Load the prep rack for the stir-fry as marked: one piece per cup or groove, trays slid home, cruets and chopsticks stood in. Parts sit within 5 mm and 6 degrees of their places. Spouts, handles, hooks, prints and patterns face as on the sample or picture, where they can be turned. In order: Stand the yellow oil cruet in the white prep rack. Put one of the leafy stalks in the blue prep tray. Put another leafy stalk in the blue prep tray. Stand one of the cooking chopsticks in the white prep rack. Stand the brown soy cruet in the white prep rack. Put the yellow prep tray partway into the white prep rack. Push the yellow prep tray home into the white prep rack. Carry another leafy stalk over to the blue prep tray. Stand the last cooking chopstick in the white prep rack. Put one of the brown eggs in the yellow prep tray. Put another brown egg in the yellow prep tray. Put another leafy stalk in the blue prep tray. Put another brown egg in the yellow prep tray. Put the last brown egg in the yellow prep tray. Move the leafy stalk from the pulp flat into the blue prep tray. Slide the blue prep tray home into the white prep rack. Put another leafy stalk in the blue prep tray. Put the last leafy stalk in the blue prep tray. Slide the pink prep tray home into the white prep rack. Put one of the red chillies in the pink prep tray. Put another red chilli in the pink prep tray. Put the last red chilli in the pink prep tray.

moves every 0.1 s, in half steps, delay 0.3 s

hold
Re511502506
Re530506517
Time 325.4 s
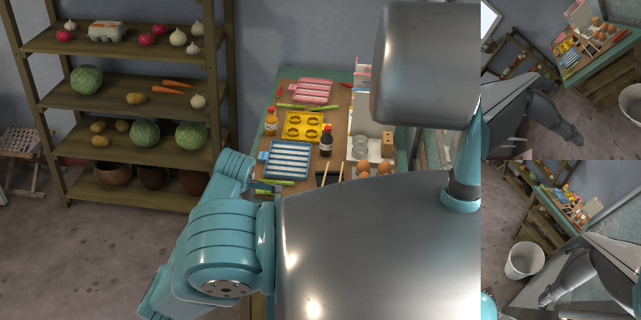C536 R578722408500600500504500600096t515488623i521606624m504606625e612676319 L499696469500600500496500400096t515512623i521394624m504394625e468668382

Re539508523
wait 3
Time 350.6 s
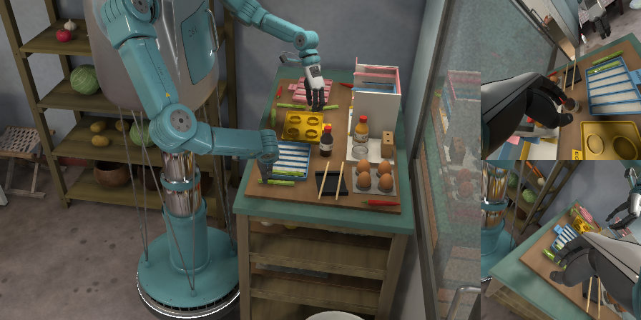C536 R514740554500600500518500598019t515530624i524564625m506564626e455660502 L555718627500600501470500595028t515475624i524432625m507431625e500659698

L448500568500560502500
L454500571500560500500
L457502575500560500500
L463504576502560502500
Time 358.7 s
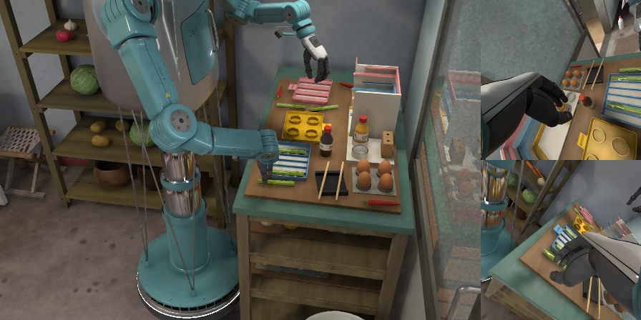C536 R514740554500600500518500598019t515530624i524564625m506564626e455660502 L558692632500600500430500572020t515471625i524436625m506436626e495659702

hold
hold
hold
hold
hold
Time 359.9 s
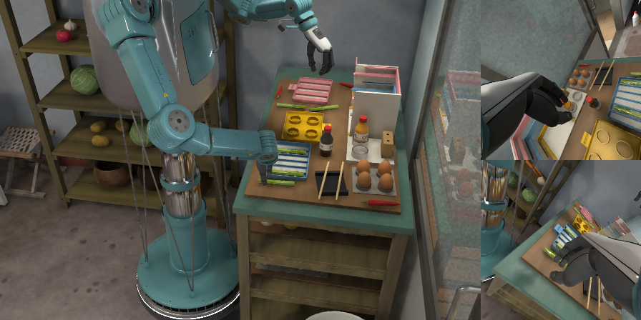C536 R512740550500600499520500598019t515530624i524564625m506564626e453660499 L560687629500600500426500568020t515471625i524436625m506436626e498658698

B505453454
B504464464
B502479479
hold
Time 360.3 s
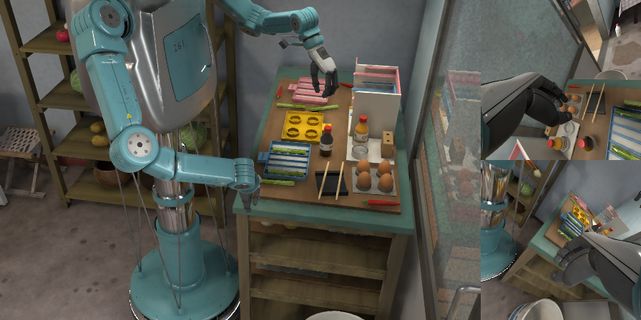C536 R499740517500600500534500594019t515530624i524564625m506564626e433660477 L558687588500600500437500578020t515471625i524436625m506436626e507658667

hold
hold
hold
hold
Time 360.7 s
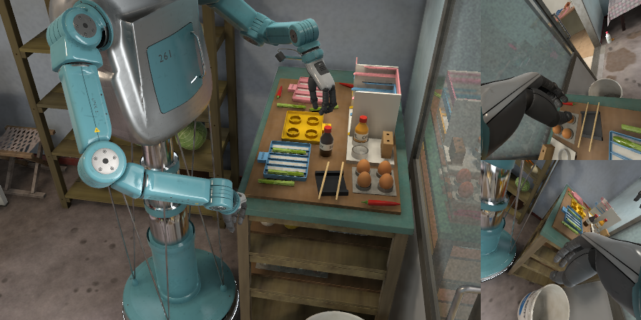C536 R490740502501600500541499591019t515530624i524564625m506564626e421660467 L554687568501600501443500582020t515471625i524436625m506436626e509658651

hold
hold
hold
R500504500 L500504498
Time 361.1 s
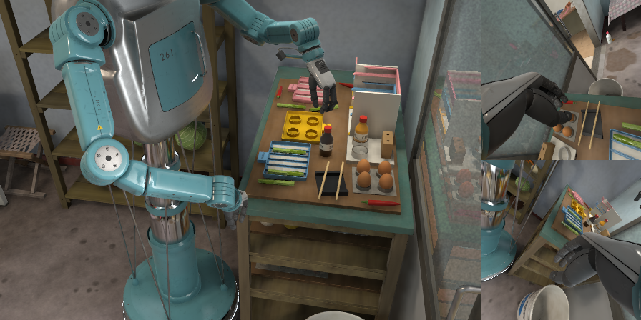C536 R490740503500600500541500591019t515530624i524564625m506564626e422660467 L554687570500600500443500582020t515471625i524436625m506436626e509658652

R500514498e494522506 L500514498e502510502
R500526500e492540508 L500526500e504522504
R500536502e492548506 L500536502e506534504
R500544500e496552506 L500544500e504538504
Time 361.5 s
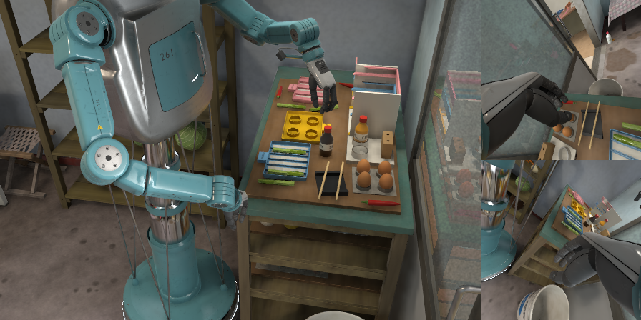C536 R491740504500600500541500591019t515530624i524564625m506564626e422660467 L554687570500600500443500582020t515471625i524436625m506436626e509658652

R500554500e498554510 L500552500e502542504
R500552500e498552508 L500550500e502542502
R500544500e498548504 L500546500e502540502
R500540500e498546502 L500542500e504538502
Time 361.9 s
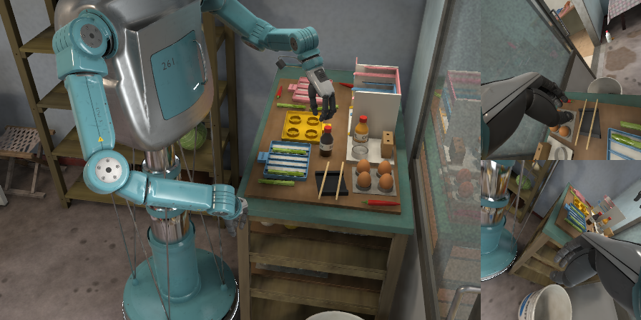C536 R490748504500600500541500591019t515530624i524564625m506564626e420670469 L554695570500600500443500582020t515471625i524436625m506436626e510665653

R500540500e498546500 L500542500e504538502
R500540500e498544498 L500540500e506540502
R500540500e498546498 L500540500e506540502
R500542500e498546500 L500540500e504540502
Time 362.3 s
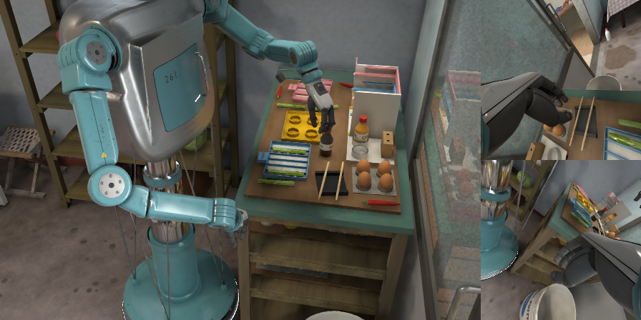C536 R490758504500600500541500591019t515530624i524564625m506564626e420680471 L554706570500600500443500582020t515471625i524436625m506436626e510674653

R498542500e498546500 L500542500e504540502
R500542500e500546500 L500542500e504540502
R500540500e500546498 L500542500e504540502
R500538500e500544498 L500540500e506538502
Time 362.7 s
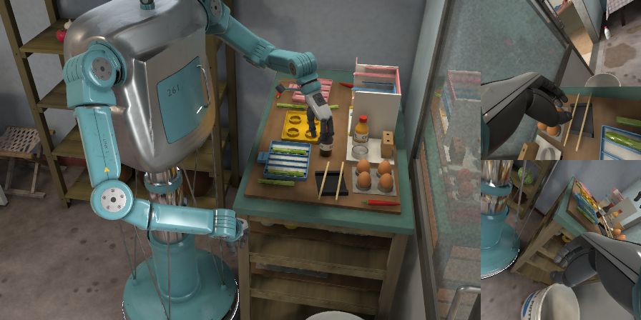C536 R490768504500600500541500591019t515530624i524564625m506564626e420690470 L554715570500600500443500582020t515471625i524436625m506436626e511682654

R500540500e500544498 L500540500e506538502
R500540500e500544498 L500538500e506538502
R500540500e500544498 L500540500e506538502
R500540498e498544498 L500540500e506536504
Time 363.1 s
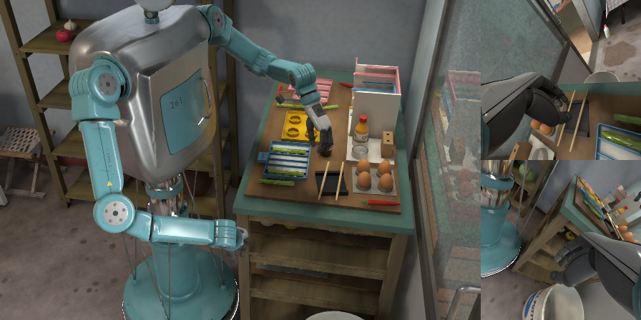C536 R490776504500600500541500591019t515530624i524564625m506564626e419700470 L554724570500600500443500582020t515471625i524436625m506436626e512691654

R500534498e498544496 L500534500e508536504
R500524500e496540492 L500522500e510532504
R500512500e496524496 L500510500e508516504
hold
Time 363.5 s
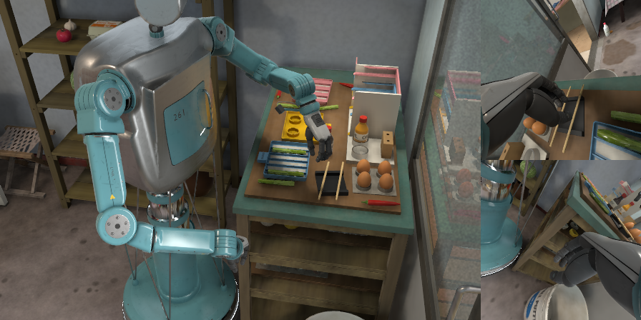C536 R490785504500600500541500591019t515530624i524564625m506564626e419710470 L554732570500600500443500582020t515471625i524436625m506436626e513699655

hold
R500502502
hold
hold
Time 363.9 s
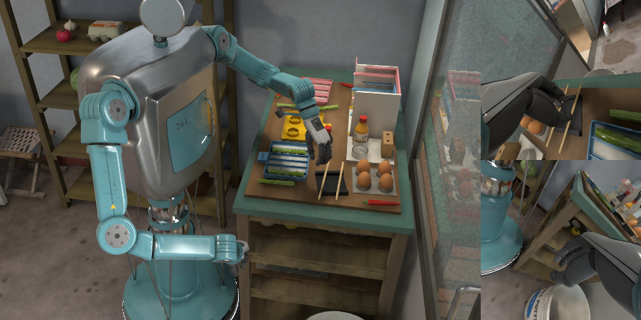C536 R490788503500600500541500591019t515530624i524564625m506564626e418715469 L554735570501600500443500582020t515471625i524436625m506436626e515703656

E509494
E530479
E555461
E568451
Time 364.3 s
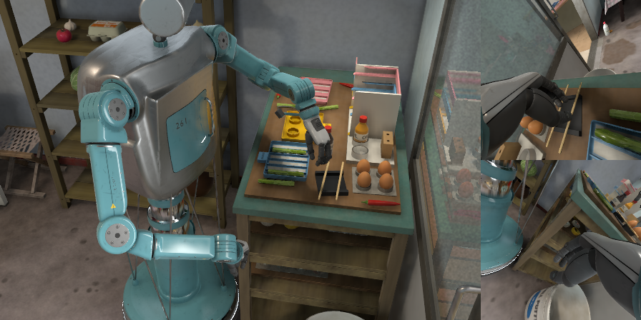C536 R490788504500600500541500591019t515530624i524564625m506564626e418715469 L554735570500600500443500582020t515471625i524436625m506436626e515703656

E559457
hold
hold
hold
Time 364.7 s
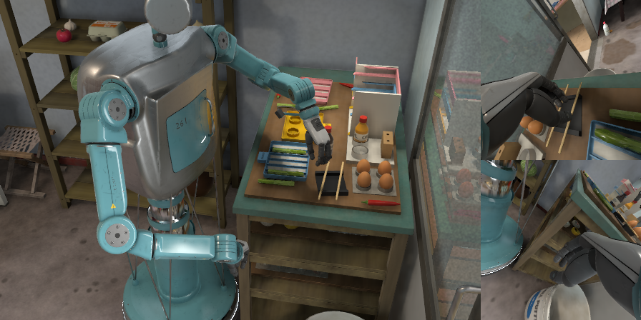C536 R490788504500600500541500591019t515530624i524564625m506564626e418715469 L554735570500600500443500582020t515471625i524436625m506436626e515703656

hold
hold
hold
hold
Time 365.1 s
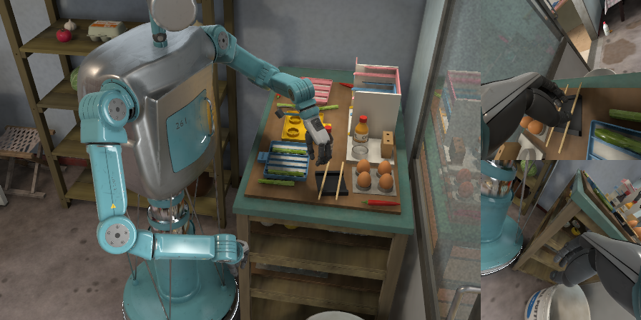C536 R490788504500600500541500591019t515530624i524564625m506564626e418715469 L554735570500600500443500582020t515471625i524436625m506436626e515703656

L513508499500490500500
L528516497500478500500
L543518495500464500500
L554520492500454500500
L558522491500450500500
L560522491500448500500
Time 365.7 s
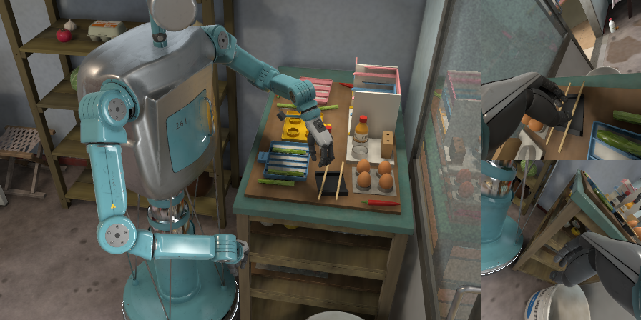C536 R490788504500600500541500591019t515530624i524564625m506564626e418715469 L557737570500600500436500577020t515471625i524436625m506436626e515705654

L552526493500450500500
L536532495501454498500
L519534497501468498500
L506532500501484498500
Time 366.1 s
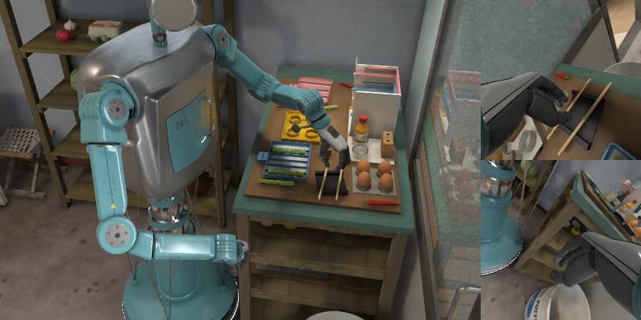C536 R490788504500600500541500591019t515530624i524564625m506564626e418715469 L569742568499600500413499549020t515471625i524436625m506436626e515711643

L502520501500494500500
L500506500500498500500
hold
hold
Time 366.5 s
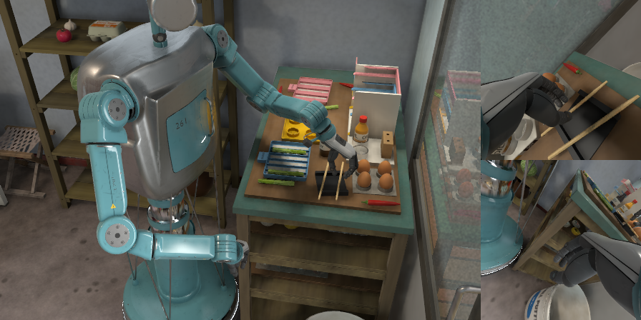C536 R490788504500600500541500591019t515530624i524564625m506564626e418715469 L575748567500600500404500527020t515471625i524436625m506436626e513715635

hold
hold
hold
L501500502
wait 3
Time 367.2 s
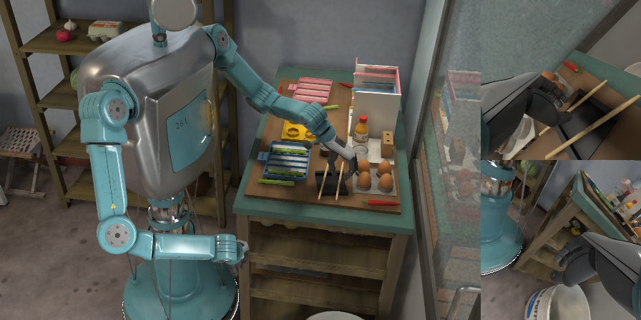C536 R490789504500600500541500591019t515530624i524564625m506564626e418715469 L575749567500600500403500526020t515471625i524436625m506436626e513715635

L500510500
L500522500
L500526500
L501522502
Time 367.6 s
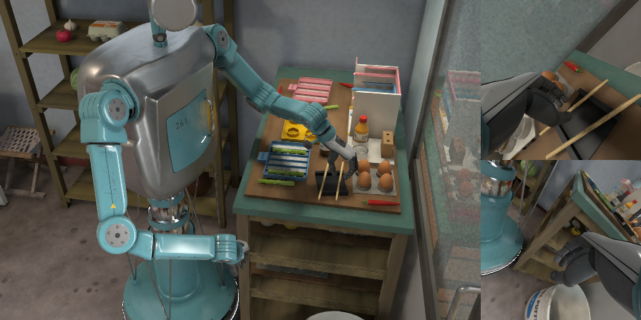C536 R490788504500600500541500591019t515530624i524564625m506564626e418715469 L575749568500600500403500526020t515471625i524436625m506436626e513715635

hold
L500504500t500496500i500503500m500504500
Lt500494500i500505500m500506500
L499500498
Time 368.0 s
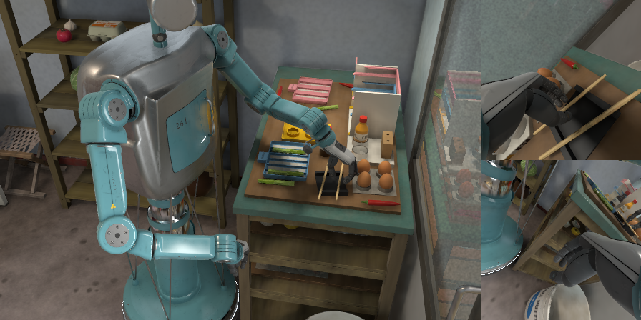C536 R490789504500600500541500591019t515530624i524564625m506564626e418715469 L575754568500600500403500526020t515471625i524436625m506436626e512716635

Lt500495500i500505500m500506500
Lt500495500i500505500m500506500
Lt500495500i500505500m500506500
Li500506500m500506499
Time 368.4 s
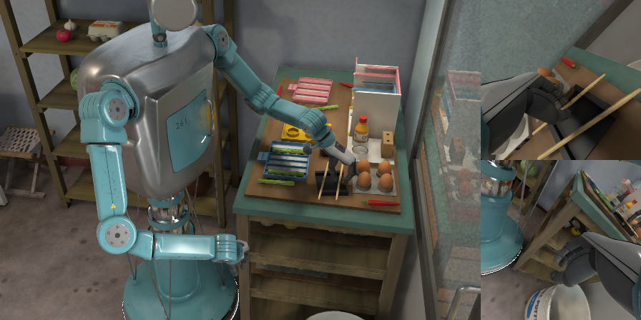C536 R490789504500600500541500591019t515530624i524564625m506564626e418715469 L575754567500600500403500526010t515466625i524441625m506441626e512716635

Lt500497498i500502499m500502498
Lt501492497i499503498m500503497
Lt501491497
Lt501491498m500504499
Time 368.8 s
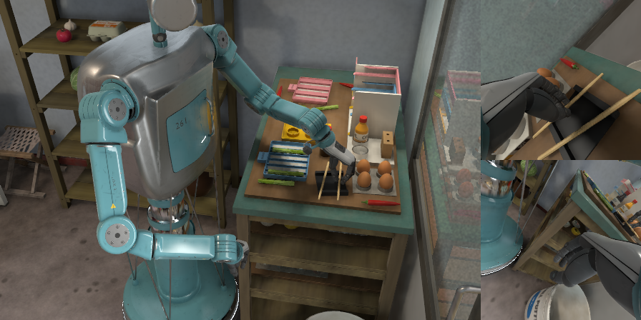C536 R490789504500600500541500591019t515530624i524564625m506564626e418715469 L575754567500600500403500526004t515464625i524445626m506446626e512716635

L500496500
L502476501505500497500
L506454502514502495500
L518436511531504494500
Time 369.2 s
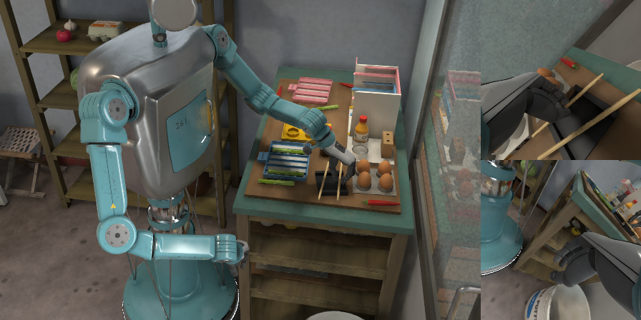C536 R490789504500600500541500591019t515530624i524564625m506564626e418715469 L575754567500600500403500526003t515463625i524444625m507445626e512716635

L534426526546506490500
L551428541556508486500
L561436552558508485500
L567442558556508484500
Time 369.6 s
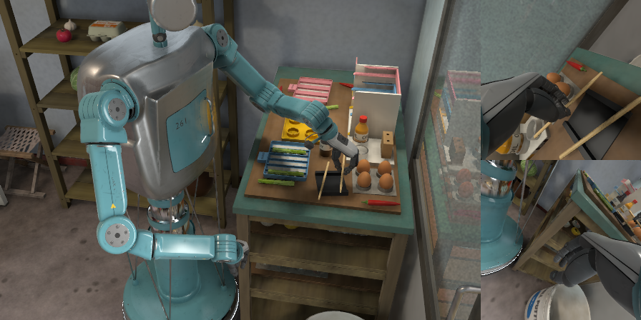C536 R490788504500600500541500591019t515530624i524564625m506564626e418715469 L578743570504599516404500528003t515463625i524444625m507445626e516713632

L569444560554508484500
L569446560555510482500
L568446562555510482500
L568448564553510481500e524460517
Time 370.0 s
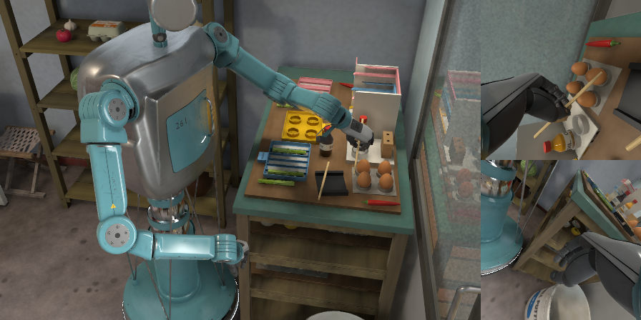C536 R490789504500600500541500591019t515530624i524564625m506564626e418715469 L592729583517582554406498533003t515463625i524444625m507445626e528704629

L568450564553510479500e521462520
L566454563553510479500
L562462560553510479500
L553488550549510478500
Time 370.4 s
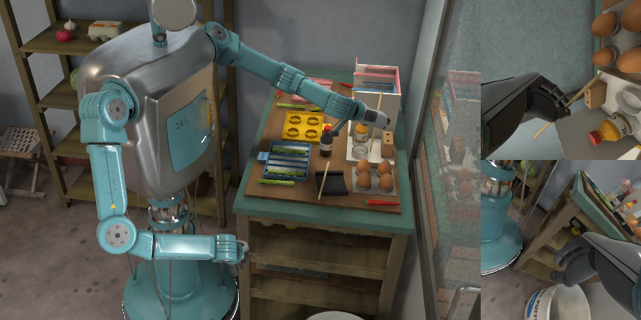C536 R490789504500600500541500591019t515530624i524564625m506564626e418715469 L607716598531551580408496539003t515463625i524444625m507445626e534695631

L539514533543510480500
L521532516528508487500
L507534504514504493500
L502522501m499505497
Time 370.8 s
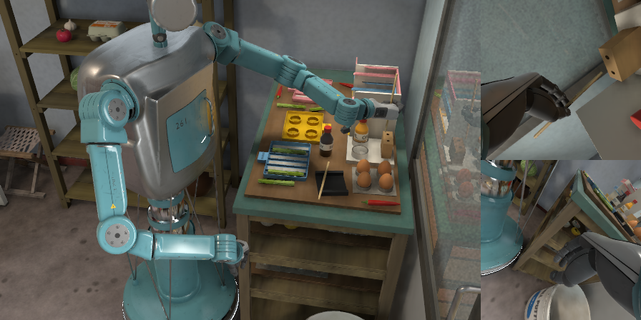C536 R490788504500600500541500591019t515530624i524564625m506564626e418715469 L620709610542511590410494543003t515463625i524444625m507445626e536690634

hold
hold
hold
L498500499502500501500
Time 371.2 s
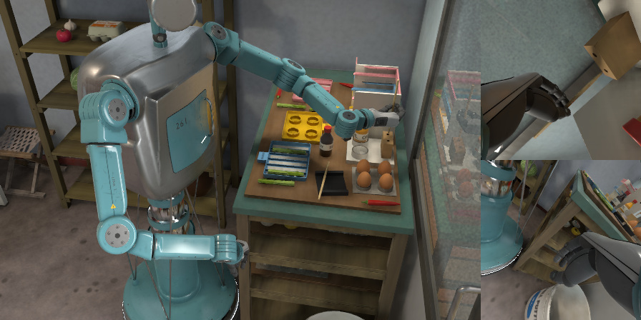C536 R490789504500600500541500591019t515530624i524564625m506564626e418715469 L622714611545500589411494545003t515463625i524444625m506446626e535693633

L496502499504502499500
L496502499
L498502499502500499500
L500502500
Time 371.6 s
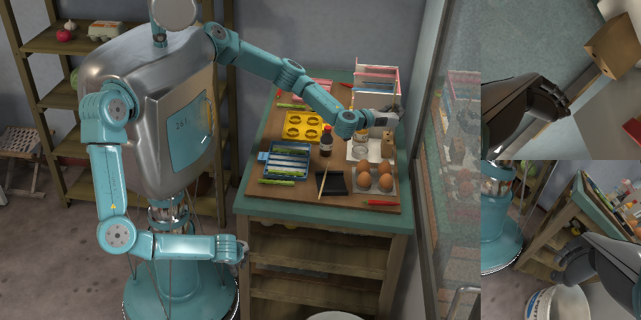C536 R490789504500600500541500591019t515530624i524564625m506564626e418715469 L622714611545499589411494545003t515463625i524444625m506446625e535693633

L500508500
L500510500
L500512500
L500512500
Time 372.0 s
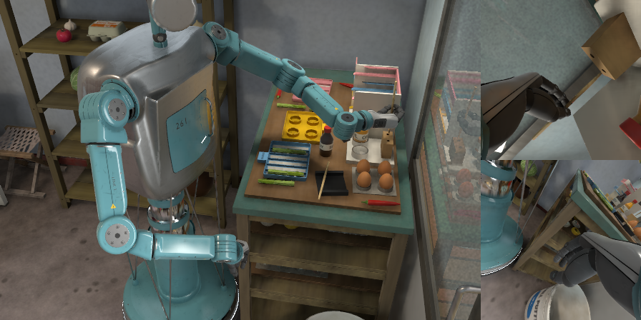C536 R490789504500600500541500591019t515530624i524564625m506564626e418715469 L622715611545497589411494545003t515463625i524444625m506446625e535693633

L500512500
L500512500
L500512500
L500508500
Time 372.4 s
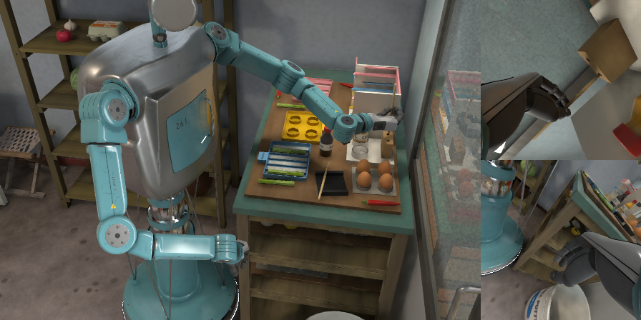C536 R490789504500600500541500591019t515530624i524564625m506564626e418715469 L622717611545497589411494545003t515463625i524444625m506446625e535694632

L498504499
Lt500492497m500503498
L500500500
hold
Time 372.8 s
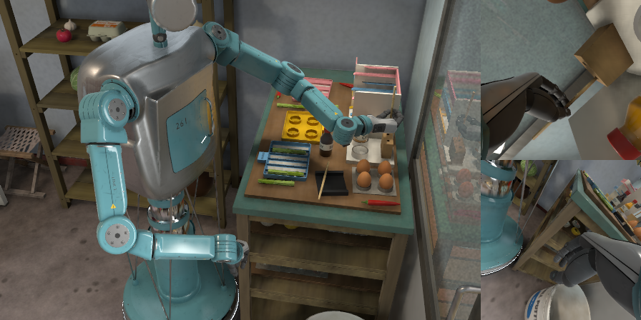C536 R490789504500600500541500591019t515530624i524564625m506564626e418715469 L622719611545497589411494545003t515463625i524444625m506446625e534695631

L500508500
L500524500
L500538500
L500544500
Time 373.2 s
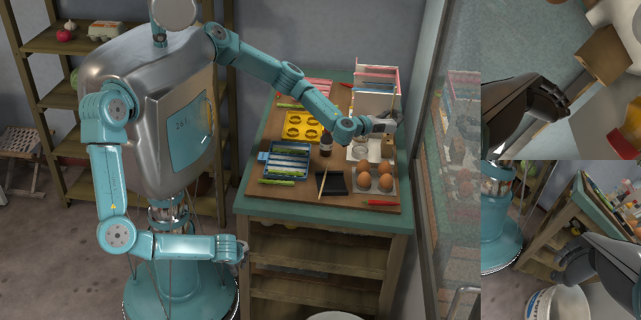C536 R490789504500600500541500591019t515530624i524564625m506564626e418715469 L622719611545497589411494545003t515463624i524444625m506445625e534695631

L500542500
L500532500
L500520500
hold
